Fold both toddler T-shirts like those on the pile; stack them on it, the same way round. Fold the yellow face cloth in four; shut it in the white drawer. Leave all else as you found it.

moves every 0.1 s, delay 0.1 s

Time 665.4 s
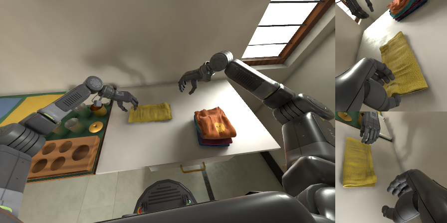C550 R526598369495600503413495550032t515524624i521570626m504570625r488571621l473573610e605567303 L444627359509600502403509476035t515478624i521428625m504427625r488427622l472425609e390578283 E492548

R515486485500503500500 L501511498500505499500
R514487485 L501512498500503499500
R511489487 L501512499
R508492490 L501509499500501500500
R504495494 L500506499
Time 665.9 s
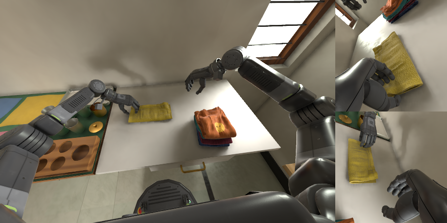C550 R533593363495600503415494553032t515524624i521570626m504570625r488571621l473573610e611565298 L444633359510599502402510482035t515478624i521428625m504427625r488427622l472425609e393581284 E492548

hold
Lm500500501
hold
Lt500501500
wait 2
Li501499501
hold
R499499499
L499501499500500500500
Lt500501500i500499500m501499500
hold
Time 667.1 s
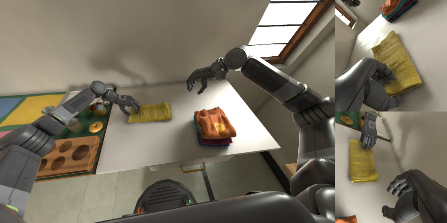C550 R533592362496600503415495552032t515524624i521570626m504570625r488571621l473573610e611564298 L444633359511599502402511483036t515479624i521428626m505428625r488427622l472425609e393581284 E492548

hold
L501501499500500499500t500496500i500506500m500505500r500505500l500504500
L503501499500500498500m499505500
L503502499501500497500t500495500i500507500r500505500l500505500
L502502499t500496500i500507499m500505500r500505500l500505500
L502502499500500498500t500496500i500507499m500505500r500505500l500505500
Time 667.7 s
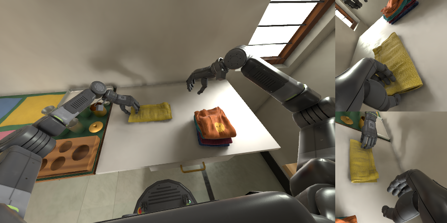C550 R533592362496600503415495552032t515524624i521570626m504570625r488571621l473573610e611564298 L445633360514599503402514483027t515476624i521434626m504433625r488433622l472431609e393582284 E492548

R499499499 L503502499500500497500t500495500i500507499r500505500l500506500
L502502499500500496500t500495500m500505500r500505500l501506500
L502502499501500496500t500495500i500505500m500505500r500505500l501506500
L502502499501500496500t500495500r500505500l500506500
L502503499501500496500t500495500i499505500m500505500r500506500l500506500
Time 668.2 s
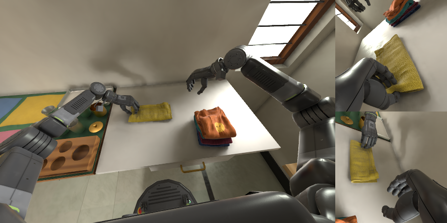C550 R533592362496600503415495552032t515524624i521570626m504570625r488571621l473573610e611564298 L447633360519598504403520483014t515470625i522442625m504440625r488441622l473440610e394583284 E492548

L502503499500500496500t500494500i499505500m500505500r500506500l500506500
L502503499500500496500t500494500i500506500m500505500r500506500l500506500
Lt500493500i500506500m500505500r500506500l500506500
L501503498t500492499i500507499m500506500r500506500l500506500
Lt500496499i500509498m500506500r500505499
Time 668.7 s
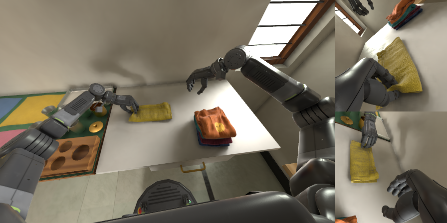C550 R533592362496600503415495552032t515524624i521570626m504570625r488571621l473573610e611564298 L447633360524597504404524483007t515468626i521446627m504445626r487449622l472449610e394584284 E492548

Li500505499m500507499
Lt500486496i499509497m500505497
L500504498t502469488i498516493m501508495r500501500
Lt505454477i497524488m501512492
Lt506451472i496526486m501513492
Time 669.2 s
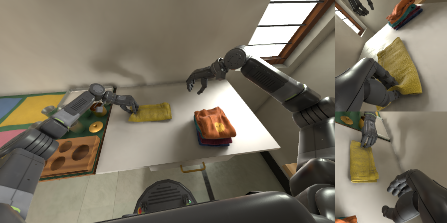C550 R533592362496600503415495552032t515524624i521570626m504570625r488571621l473573610e611564298 L448633360524597504404524483003t516466625i525449626m504447626r487453622l472451610e394585283 E492548

Lt506453473i494525487m501514492
R500499499500501500500 Li496527486m503513493
Lt507454474
Lt507455474
L500500498500500501500
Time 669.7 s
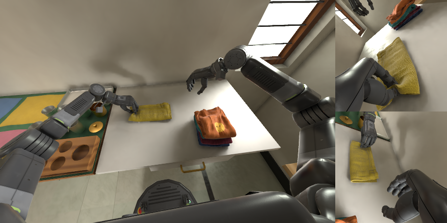C550 R533592362496600503415495553032t515524624i521570626m504570625r488571621l473573610e611564298 L448633360524597504405525483001t515464625i522447626m508448625r487453621l472451610e394585283 E492548

L501495498500500502500
L504489499499500504500
L506482500499500505500
L509477500499500505500e499483507
L511476500500500505500
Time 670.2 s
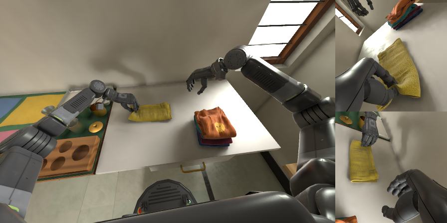C550 R533592362496600503415495553032t515524624i521570626m504570625r488571621l473573610e611564298 L450627360518598503403519483001t515464625i522447626m508448625r487453622l472451610e394581285 E492548

L513477500500500504500
L515479501499500504500
L517481501499500503500
L518483501500500504500
L519485501500500504500
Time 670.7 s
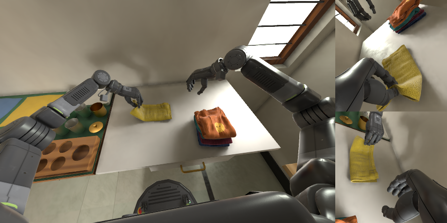C550 R533592362496600503415495553032t515524624i521570626m504570625r488571621l473573610e611564298 L457618361511599502402512483001t515464625i522447626m508448625r487453622l472451610e396575289 E492548

L521486501499500503500
L522488502499500503500
L523491502500500503500
L523494502500500504500
L524498501500500504500e516492511
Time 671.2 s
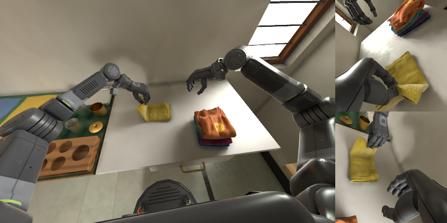C550 R533592362496600503415495553032t515524624i521570626m504570625r488571621l473573610e611564298 L468613362505600501402506483001t515464625i522447626m508449625r487453622l472451610e402571294 E492548

L524502502500500504500
L523505502500500503500
L523507501499500503500
L522508501499499503500
L521510501500500504500
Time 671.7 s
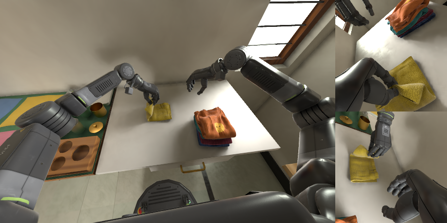C550 R533593362496600503415495553032t515524624i521570626m504570625r488571621l473573610e611565298 L480616363499600499402499483001t515464625i522447626m508449625r487453622l472451610e412570299 E492548

L519512501500500504500
L518514501500500504500
L517516501500500504500
L515518501499500504500
L514519500499500505500
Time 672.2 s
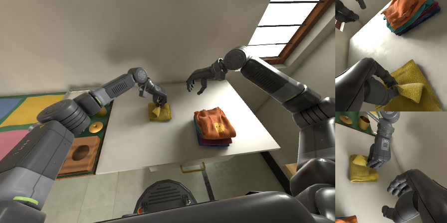C550 R533593362496600503415495553032t515524624i521570626m504570625r488571621l473573610e611564298 L489624364492600499402492483001t515464625i522447626m508449625r487453622l472451610e422572302 E492548

L511517500499500505500
L508514499500500504500
L504508499500500503500
hold
L500500499
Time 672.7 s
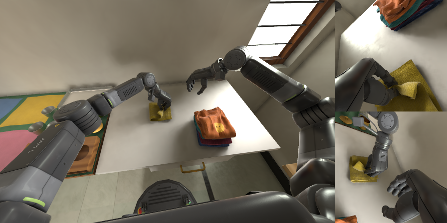C550 R533593362495600503415495553032t515524624i521570626m504570625r488571621l473573610e611564298 L492630365486599497402486483001t515464625i522448626m508449625r487453622l472451610e428573304 E492548

hold
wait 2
L502499498
L504500497
L505500497
L505500497e502498501
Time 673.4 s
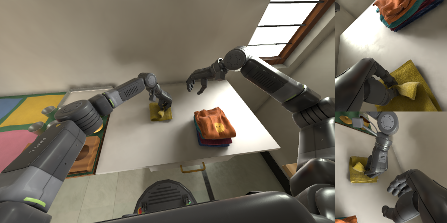C550 R533593362495600503415495553032t515524624i521570626m504570625r488571621l473573610e611565298 L494631364486599497402486483001t515464625i522448626m508449625r487453622l472451610e429573304 E492548

Le501497501
hold
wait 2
Lt506456475
Lt504467484i498517492m497506496r499494501l499495500
Lt501492496i499498498m496491499r500489500l498485501
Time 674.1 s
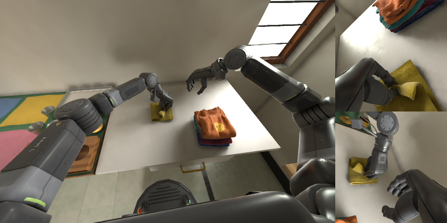C550 R533592362495600503415495553032t515524624i521570626m504570625r488571621l473573610e611564298 L495630364486599498402486483001t515464625i522448626m508449625r487453622l472451610e429572304 E492548

Lt500511500i500484500m498485500r500480501l499479500
Lt501515500i501486499m498485500r500485500l501484500
Lt501517500i501484498m499485500r501491499l501491499
Lt500513500i500492499m499493501r500493499l501494499
Lt500503500i500497500m500498501
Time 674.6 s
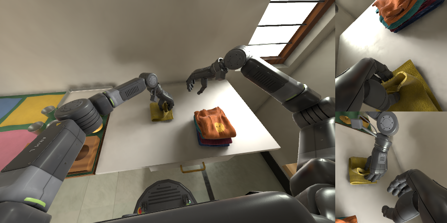C550 R533592362495600503415495553032t515524624i521570626m504570625r488571621l473573610e611564298 L495631364486599497402486483033t515477624i521430625m504429625r487434621l472430610e429572304 E492548

Lt500498501i500501501
Lt500490499i500501500m500501499r500502500l501502500
Lt501483497i500505499m500502499l501504500
Lt501481496i500507499m500504499r500504500
Lt501490498i500504499m500502499
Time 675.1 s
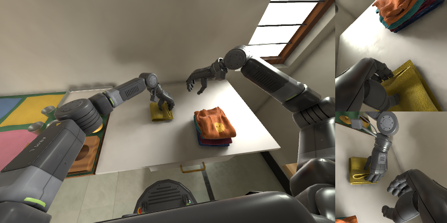C550 R533592362495600503415495553032t515524624i521570626m504570625r488571621l473573610e611564298 L495631364486599497402486483023t516469623i521431625m504430625r487432621l473430609e429572304 E492548

Lt500499500i500501500m500502500r500503500l500503500
Lt499504501r500503500l500503500
Lt499505502i500499501
Lt500505502i500499501
Lr500501500l500501500
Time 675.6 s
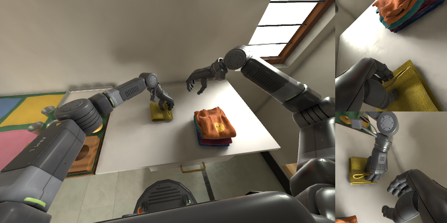C550 R533592362495600503415495553032t515524624i521570626m504570625r488571621l473573610e611564298 L495630364486599497402486483020t515467624i521432625m504433625r487436621l473434609e429572304 E492548

Lt500502501r500502500l500502500
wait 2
Lt500501500m500501501l500501500
L498499498
hold
Lr500501500
hold
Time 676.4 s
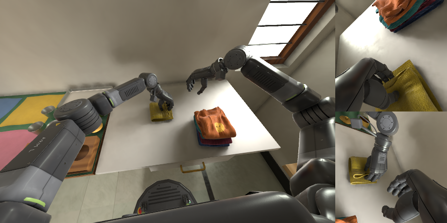C550 R533592362495600503415495553032t515524624i521570626m504570625r488571621l473573610e611564298 L494631364486599497402486483020t515469624i521432625m504434626r487438621l473436609e429572304 E492548

hold
L500499499
L502499499500500498500
L505498499501500497500
L509498499501500496500
L512498499501500495500
L515498499501500495500
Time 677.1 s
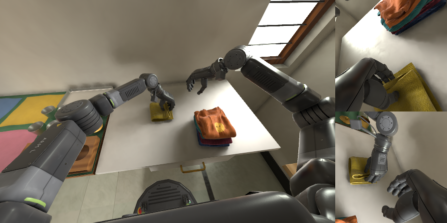C550 R533592362496600503415495553032t515524624i521570626m504570625r488571621l473573610e611564298 L498630364491600498402491483021t515469624i521432625m504434626r487438621l473436609e430574304 E492548

L515499499501500495500
L516499500501500496500
L518499500501500497500
L518499501501500497500
L516499500
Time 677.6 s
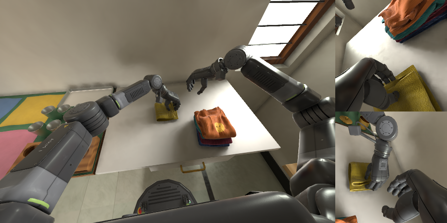C550 R533592362496600503415495553032t515524624i521570626m504570625r488571621l473573610e611564298 L507630364498600500402497483021t515469624i521432625m504434626r487438621l473436609e435575304 E492548

L510499500500499498500
L506498499501499498500
L502497499501498498500
L500494498500497499500
L499491498500496500500
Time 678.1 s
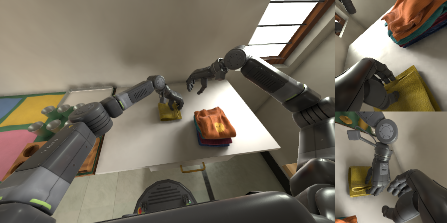C550 R533592362496600503415495553032t515524624i521570626m504570625r488571621l473573610e611564298 L511630364500600500402500480021t515469624i521432625m504434626r487438621l473436609e436576304 E492548

L499487498500495500500
L498483498500495500500t500505501m500499500r500493500l500494500e492489502
L496481498500496500500t500508501i500497500m500496500r500491500l500491500
L496479497500496500500t500507500
L496478497500496500500
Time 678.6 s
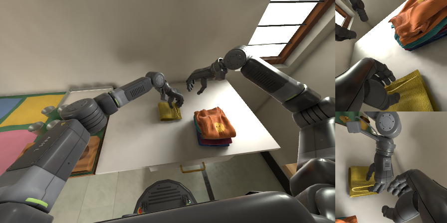C550 R533592362495600503415495553032t515524624i521570626m504570625r488571621l473573610e611564298 L510622364500600500404500473030t515475625i521430625m504431626r487431621l473428609e432571305 E492548

L495481498500497500500
L496485498500498500500
L497491498
hold
hold
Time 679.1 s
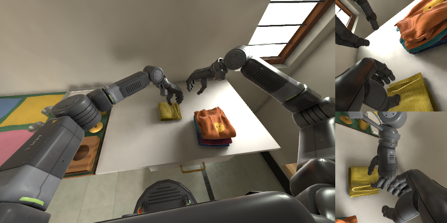C550 R533592362495600503415495553032t515524624i521570626m504570625r488571621l473573610e611564298 L509616364500600500405500469032t515476624i521429625m504430626r487430621l473427609e429569305 E492548

hold
L501501498500502500500t500506500i500495500m500494500r500494500l500494500
L503504498500504501500t500511500i500489500m500489500r500488500l501492500
L505508497499508503500t500516500i500484500m500484500r500485500l500484500
L506511497499510504500t500518500i500482500m500482500r500483500l500484498
L505513497499510504500t500515500i500486500m500486500r500486500l499487497
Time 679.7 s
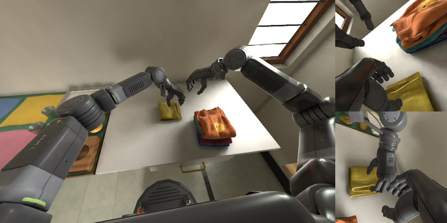C550 R533592362496600503415495553032t515524624i521570626m504570625r488571621l473573610e611564298 L510619363496600499402496479062t515491624i521414626m504414626r487414622l472411609e434569305 E492548

L503513498500508503500
L500513498500505502500
L498513498
L497513498e502503499
L497514499e501501500
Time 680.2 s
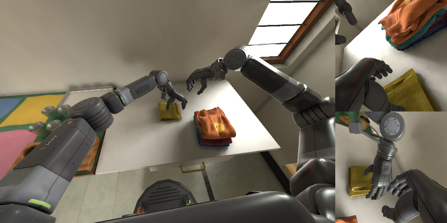C550 R533592362496600503415495553032t515524624i521570626m504570625r488571621l473573610e611564298 L511627362493600499401493486080t515501624i521406626m504406626r487405621l473408608e438572305 E492548

L497513499e501501500
L497513499e501503499
L497510498
L497508498
hold
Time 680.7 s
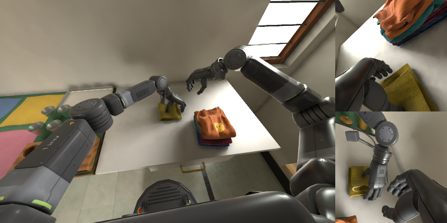C550 R533592362495600503415495553032t515524624i521570626m504570625r488571621l473573610e611564298 L510633362493600499401493486080t514501624i521406626m504406626r487405621l473408608e438573305 E492548

hold
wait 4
Lt501500501
hold
hold
Lt502501500
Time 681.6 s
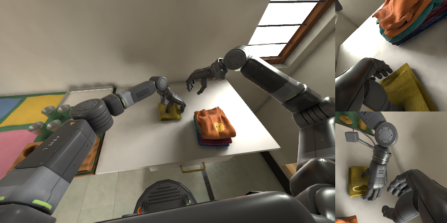C550 R533592362495600503415495553032t515524624i521570626m504570625r488571621l473573610e611564298 L510633362493600499401493486079t514500625i521406626m504406626r487405621l473408608e438573305 E492548

Lt501497500i500502500m500501499r500504500l500499500
L500501499t501501500i500501500r500503500l500503501
L502501500t500496500i500507500m500507500r500508500l500506501
L504501500t500490500i500511500m500511501l500505501
L504501499500500500500t500490500m500505501r500505500l500504500
L504501499t500489500i500504500m500505500r500505500
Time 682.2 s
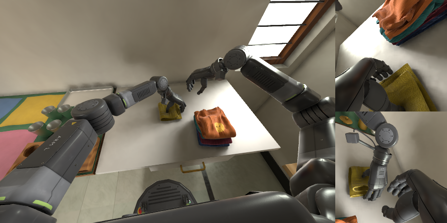C550 R533592362496600503415495553032t515524624i521570626m504570625r488571621l473573610e611564298 L511633363492600499401492486069t515499625i521415626m504414626r487413621l473414609e440573305 E492548

L504501500500500501500t501490500i500504500m500504499r500507500l500504500
Lt502472498i499513499m500510498r500507500l500505500
L503500499t503456491i499523496m500514497r500506500l500505500
L501500499500500500500t504457489i499523495m500514497r500507500l500506500
L501501498t503472491i500517496m500514498r500511500l500510500
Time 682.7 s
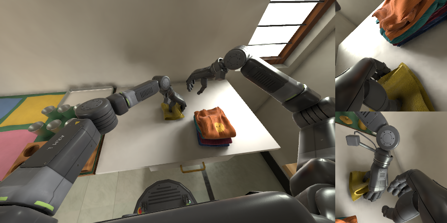C550 R533592362495600503415495553032t515524624i521570626m504570625r488571621l473573610e611564298 L512633363490600499401490486024t516469622i520433624m504426623r487422621l473420609e443572305 E492548

Lt501492498i500509499m500511500r500514500l500514500
Lt500501501i500506500m500506501r500512500l500512500
Lt500503502i500504500m500504501r500509500l500509500
Lt499504502i500504500m500504501r500506500l500506500
Lt499505501i501503500r500505500
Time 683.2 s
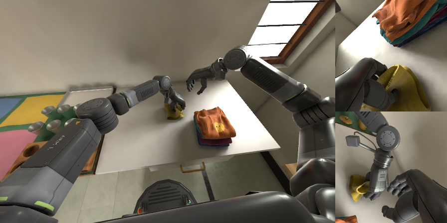C550 R533592362495600503415495553032t515524624i521570626m504570625r488571621l473573610e611564298 L513633363491600499401490486015t516466622i520436624m504435625r487438622l473436609e443572305 E492548

Lt499505501l500503500
Lt499504501r500503500l500502500
Li500502500l500502500
Lt499503501
L498502499500500501500t499499500i500504499m501503499
L497502499500500505500t501485496i499511497m501506498r500502499
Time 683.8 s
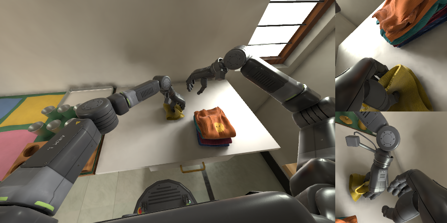C550 R533592362495600503415495553032t515524624i521570626m504570625r488571621l473573610e611564298 L513633363490600498401490486018t516470623i521437625m504438625r487442622l472441609e443572305 E492548

L497502499499500508500t503470488i499518493m501510496
L497502498499500507500t504464483i499522491m500512495l500501500
L497502499499500504500t504464482i499521491m500512495r501502500l500502500
L496502499500500502500t504465482i498522491m500513495r501503500l500503500
L496502499500500502500t504465482m501513495r500504500
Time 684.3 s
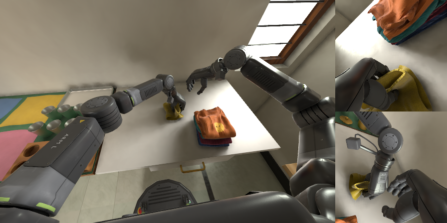C550 R533592362495600503415495553032t515524624i521570626m504570625r488571621l473573610e611564298 L512633363482598497403481487010t516465622i521440624m504440624r487443622l472442609e447570306 E492548

L496502499500500503500t504464481i498524490m501514495l500503500
L497502498499500503500t502463481i492522491m501514495r500504500l500503500
L497502498499500503500t502462480
L496502499500500503500i494525489m501514494r500504500l500502500
Lt503461479m501515494l500502500
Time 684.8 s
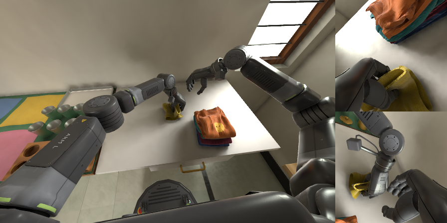C550 R533592362495600503415495553032t515524624i521570626m504570625r488571621l473573610e611564298 L511633363478597497403477487008t518466623i526442625m504443625r487447622l472446609e449569306 E492548

Li494525489r500503499l500502500
hold
L497502499t504460478i496526488m502515493r501503499l500502500
Lt505459478i497527487m502515493
hold
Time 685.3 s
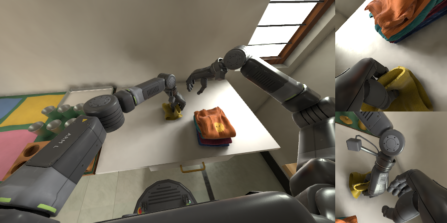C550 R533592362496600503415495553032t515524624i521570626m504570625r488571621l473573610e611564298 L511633363477597497404477487008t517466623i522442626m504444626r487449622l472449610e449569306 E492548

hold
Lm500516493r500503499
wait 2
Li496528487l500501500
L497501498
L496496498
L495490498t504458477m499516492
L494482498500500498500
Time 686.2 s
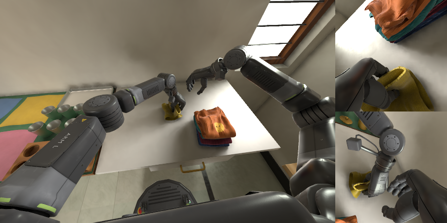C550 R533592362495600503415495553032t515524624i521570626m504570625r488571621l473573610e611564298 L511632363476597497404476487008t517466624i523443626m506444626r487451622l472451610e448568306 E492548

L494476498500500497500t504457477i496528487
L493473498501500497500e484487503
L494472497501500496500i497529487m505516493r500502500e484486503
L492473497501500496500t505456476i497530486
L492473496500499495500i497530486m505517492
